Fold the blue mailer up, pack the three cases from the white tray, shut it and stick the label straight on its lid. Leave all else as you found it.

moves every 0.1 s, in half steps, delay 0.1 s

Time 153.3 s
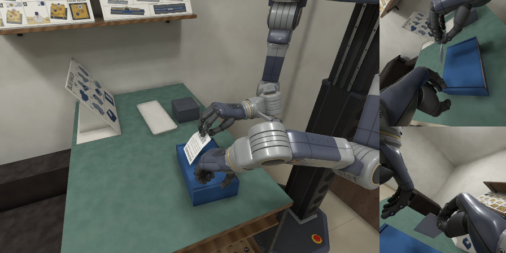C535 R510600382430569480434427483000t515540623i521552625m505554624r488551621l472550609e587607470 L517615348498600503571503430026t515474624i521433625m504432625r487432621l472430609e602596342

R508520503487502498500
R505520503
R503518503497500500500
R505516503
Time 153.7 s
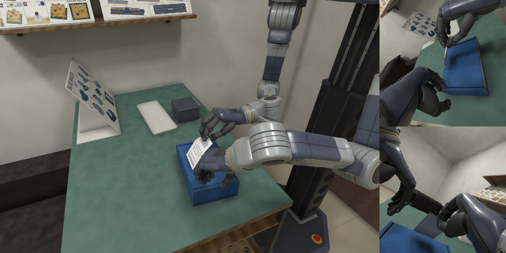C535 R512605382431568475432428488000t515540623i521552625m505554624r488551621l472550609e588607472 L517615348498600503571503430026t515474624i521433625m504432625r487432621l472430609e602596342

R511520504
R518524506
R523526509 L501498502
R526528509
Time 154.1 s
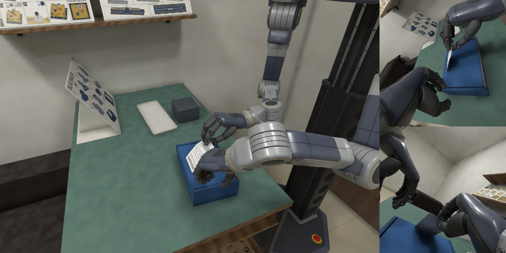C535 R514610382431568475432428489000t515540623i521552625m505554624r488551621l472550609e589607474 L517615348498600503571503430026t515474624i521433625m504432625r487432621l472430609e602596342

R525530508
R521532506
R518532506
R514530507
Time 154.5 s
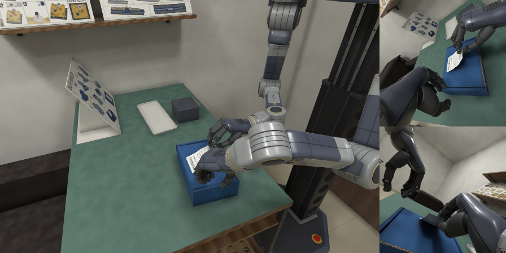C535 R519617384431568475432428489000t515540623i521552625m505554624r488551621l472550609e590607477 L517615348498600503571503430026t515474624i521433625m504432625r487432621l472430609e602595342

R510524505
R507514502
R504504502
hold
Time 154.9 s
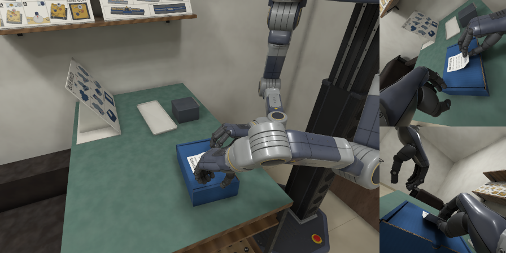C535 R521622385431568475432427489000t515540623i521552625m505554624r488551621l472550609e591606478 L517615348498600503571503430026t515474624i521433625m504432625r487432621l472430609e602595342

hold
L470508542489504502500
L442518584477506501500
Rt501503500i499496499 L438522603473508502500
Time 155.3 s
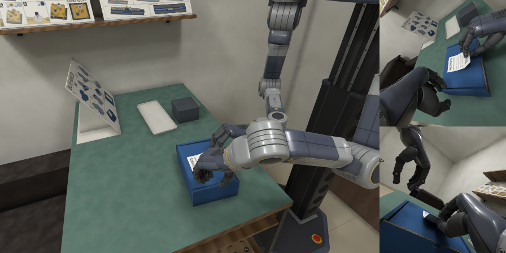C535 R521622384431568475432428489000t514540623i521552625m505554624r488551621l472550609e591606478 L514616351497600500571502429026t515474624i521433625m504433625r487432621l472430609e600595343

L448524602475508505500
Rt501503499 L465526580482506507500
Rt501505499m500498500l500499500 L482530550488504505500
Ri500496499 L494534524
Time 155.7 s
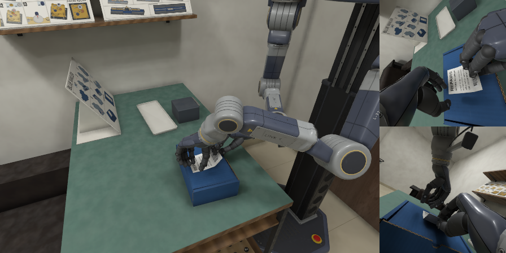C535 R521622385432568475432428489000t515540624i520551625m505553624r488551621l472550609e591606478 L502621371495598482567490426026t515474624i521433625m504433625r487432621l472430609e592593348

L501534507e508504501
Ri500495498m500498499 L501522502
hold
Li501496501
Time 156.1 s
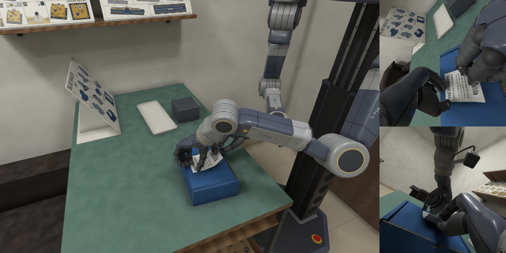C535 R521622385431568475432428489000t515539624i521551625m505553625r488551621l472549609e591606478 L501626374493598481566491426025t515474624i521436624m504433625r487432621l472430609e592593348

Rt501506498m500497500 Li501495502
Rt501505499i500496499m500498500 Li501494502
Rt500502500i500499500m500499500 Li501493502
Rt500499500i500501500m500501499r500501500l500501500 Li501492502
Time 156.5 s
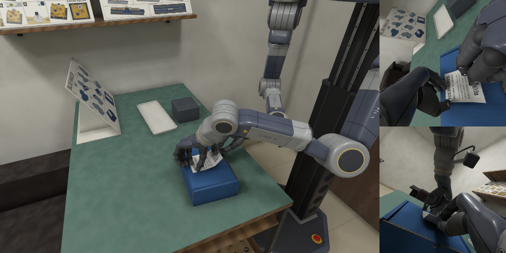C535 R521622385431568475432428489000t515539624i521551625m504552625r488551621l472549609e591606478 L501626374492598481566491426025t515474624i521437624m504433625r487432621l472430609e592593348

Rt500498500i500502500m500503500r500503500l500503500
Rt500496500i500504500m500504500r500504500l500504500 Li501491503
Rt500495500i500505500m500505500r500505500l500505500
Rt500487499i500514500m500512500r500512500l499515500 Li500490503
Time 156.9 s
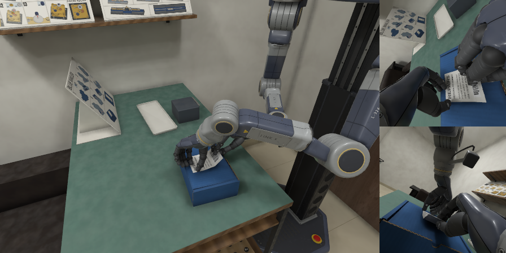C535 R521622385431568475432428489001t515537625i521553625m504555625r488553621l472552609e591606478 L501626374492598481566491426025t515474624i521436624m504433625r487432621l472430609e592593348

Rt500486499r500513501 Li500489502
Rt500487499i500510500 Li500488502
Rt500495500l501507500
R506498500t500502500 Li501487503
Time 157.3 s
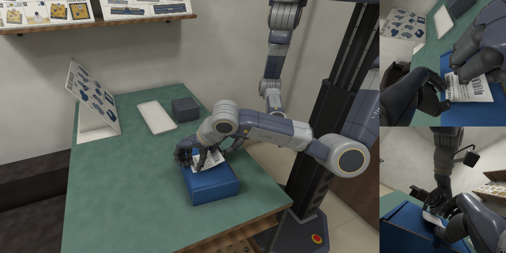C535 R521622385431568475432428489027t515524624i521566625m504566625r488566621l471566609e591606478 L501626374492598481566491426025t515474624i521436625m504433625r487432621l472430609e592593348

R528498508t500504501
R548498519500500497500 Li501487503
R544496539506492492500 L504518499i501486502
R524498559514486485500t500501500e533484572 Li501486502
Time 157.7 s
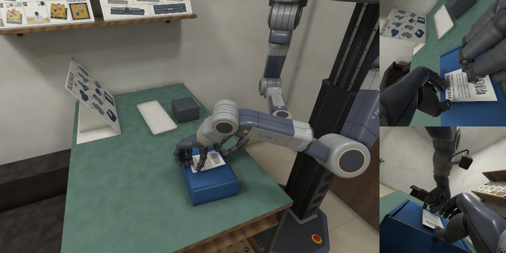C535 R527622387432569475431428489027t515525624i521567625m504567625r488568622l472570609e592606481 L501625374492598482566491426025t515474624i521435625m504433625r487432621l472430609e592593348

R500504574520482480500e541476578 Li501486502
R484510574522478476500e544472567 Li501486502
R477520554516484481500 Li501485502
R478532527508490488500 L506518500
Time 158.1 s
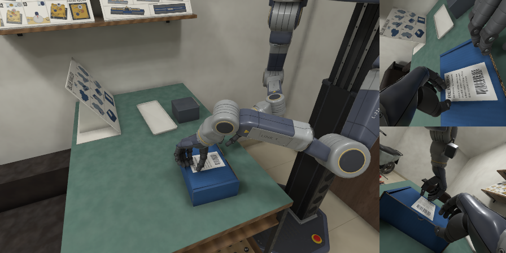C535 R529623401446581477425441470026t515526625i521567625m504567625r488568622l472570609e600601496 L501625374492598481566491426026t515474624i521435625m504433625r487432621l472430609e592593348

R479542513507494489500 L520518504500492494500
R482540510505496490500 L538518510502484493500i501484502
R490522506 L548520516502482490500
R500514506 L551520520501482489500i503491502
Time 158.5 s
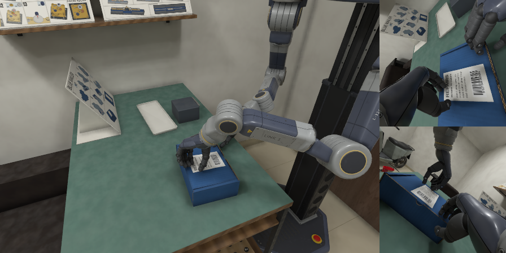C535 R524630405454586478422449462026t515526624i521567625m504566624r488568622l472570609e603600498 L504625374494598482571492430029t515474624i520428626m504433625r487432621l472430609e595595349

Rm499501502 L550522518501482489500i503496501
L548524516502484487500i504501501
Rm499500502 L546524516501486486500i504507500
L544526515500488487500i504511500
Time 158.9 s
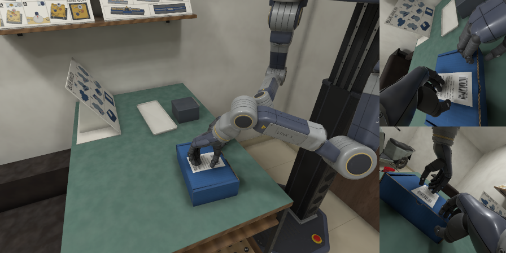C535 R525630405454586477423449462026t515526624i521567625m504568624r488568622l472570609e603600498 L513625377499599486580493441034t515474624i519417627m504433625r487432621l472430609e602600353

L543526513500488487500i503516499
Rm499500502 L544526512498488486500i503519499
L540522510498488489500i502516498
Rm499500502 L539520509498488489500i501512498
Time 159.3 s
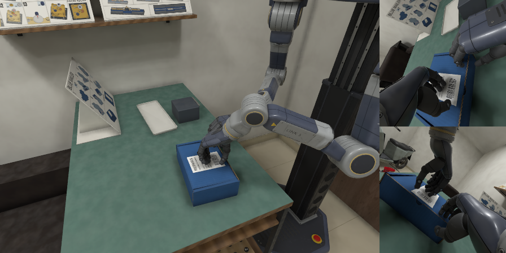C535 R525630405454586477423449462026t515526624i521567625m504568625r488568622l472570609e603600498 L521626380503599488586491449030t515474624i522427626m504433625r487432621l472430609e609603357

L539518509498486489500i500507498
L536516508499488490500i500503500
L524512506499492493500i500499501
Rm500500502 L511510504i500497502m500498502
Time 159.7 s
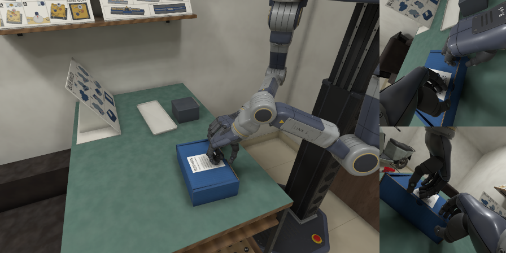C535 R525630405454586477423449462026t515526624i521567625m504567625r488568622l472570609e603600498 L528627382508599490590488458022t515474624i522440624m504434624r487432621l472430609e614605360

Rm500500502 Li500495501
L504512502i500494501
R497508505502502496500t500496500i500504500m500505502r500505500l500504500 L506506500t500504500i500489501m500494502r500496500l500496500
R498470507t500487500i500513500m499514502r500512500l500512500 L507472496502500499500t500512500i501478501m500484502r500487500l500488500
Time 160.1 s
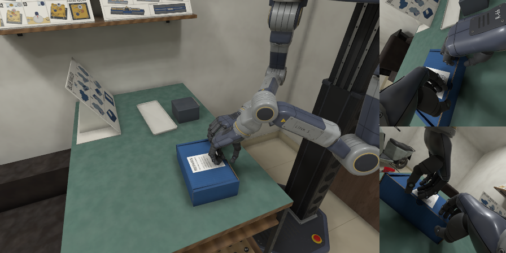C535 R525630405454586477423449462026t515526624i521567625m504567625r488568622l472570609e603600498 L529627382509599489591487460023t515474624i522439624m504434624r487432621l472430609e615605361

R496430511503500495500t500484500i500516500m499521501r500513500l501514500 L508436485503496503500t500516500i501471500m500481501r500483500l501486500
R481416527505494490500t500487500m500514499r500513500 L505428451505490512500i499483500m500485499
R464428544508490485500i500506500m501506498r500507500 L506446418508484519500i498495500m500494499
R453446553511486482500m501499499l500503500 L506462408510480521500i499503500m500500499l499496500
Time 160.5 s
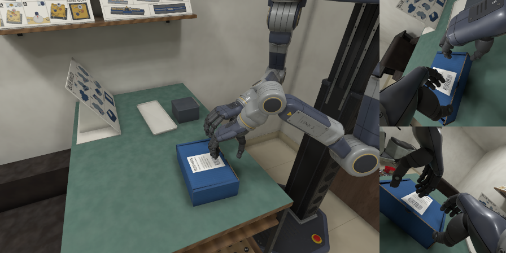C535 R522619409459589479421454460057t515512625i521582625m503585627r487581622l473584609e603600497 L530617377506599492592492463059t515488624i522412625m504416626r487417622l473417609e614604360

R449460557513482481500l499502500 L504472412508482522500m500502500l499497500
R444464558511482482500m500499500l499502500 L503474411508482522500
R444464558511482482500 L503472400510478523500
R455468549510484484500 L503472402510478523500
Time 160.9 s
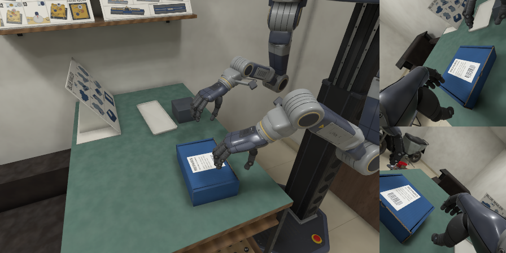C535 R511609421473595483421468448060t515509625i521584625m504584626r487584622l473586609e600604486 L530609357490599499597510476060t515491624i521415625m504416625r487415621l473413609e620606362

R478482524505490490500 L504480428507484518500
R495496507 L505488459503492510500
L504494486
hold
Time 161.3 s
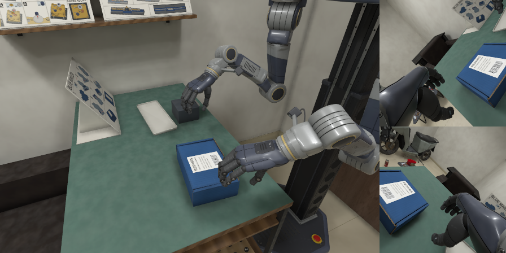C535 R505604427482597485423476440060t515509625i521584625m504584626r487584622l472587609e592607470 L530605341476597502597524489060t515491624i521415625m504416625r487415621l473413609e622606363

hold
hold
L500500500
hold
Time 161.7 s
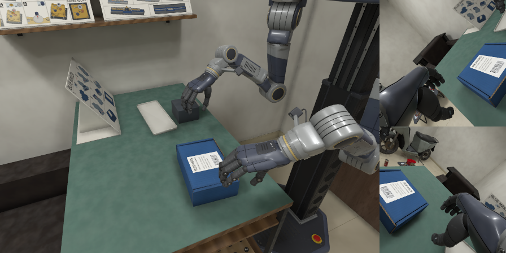C535 R505604428482597485423476440060t515509625i521584625m504584626r487584622l472587609e592607470 L530605341476597502596524489060t515491624i521415625m504416625r487415621l473413609e622606363

hold
hold
hold
hold
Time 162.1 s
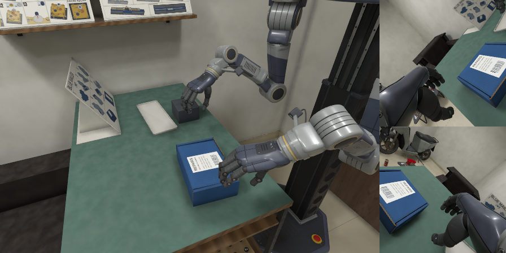C535 R505605427482597485423476440060t515509625i521584625m504584626r487584622l472587609e592607470 L530605341476597502596524489060t515491624i521415625m504416625r487415621l473413609e622606363

hold
hold
hold
hold
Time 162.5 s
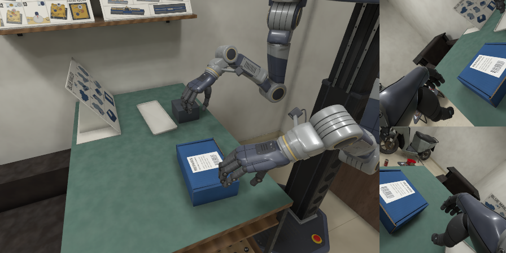C535 R505605427482597485423476440060t515509625i521584625m504584626r487584622l472587609e592607470 L530605341476597502596524489060t515491624i521415625m504416625r487415621l473413609e622606363

done
